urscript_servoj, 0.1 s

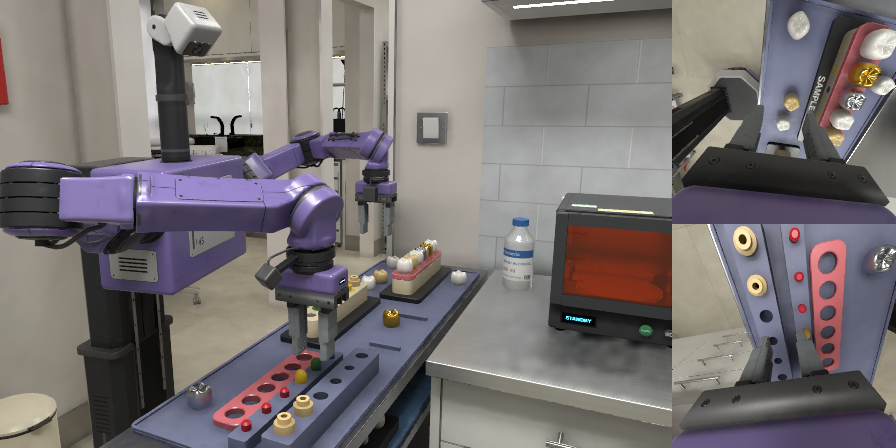R joints 135 67 47 109 -43 -101 -14, 470 -336 100, 0 1 -100, -98 18 0, 36. L joints 130 70 61 119 -37 -113 -18, 427 289 138, 0 0 -100, 98 -18 0, 55. Torso joints 749. Base. Camera 716 -1052 445, -28 94 -21, 96 28 -1
servoj([2.3552, 1.1700, 0.8178, 1.8983, -0.7551, -1.7657, -0.2421]) # right
rq_move(158) # right
servoj([2.2763, 1.2183, 1.0729, 2.0694, -0.6409, -1.9695, -0.3079]) # left
rq_move(106) # left
set_torso([0.749])
set_base([0.000, 0.000, 0.0000])

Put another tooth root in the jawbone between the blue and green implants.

servoj([2.3491, 1.2641, 0.8185, 1.7906, -0.7752, -1.8485, -0.3679]) # right
servoj([2.2771, 1.2183, 1.0727, 2.0694, -0.6404, -1.9708, -0.3072]) # left
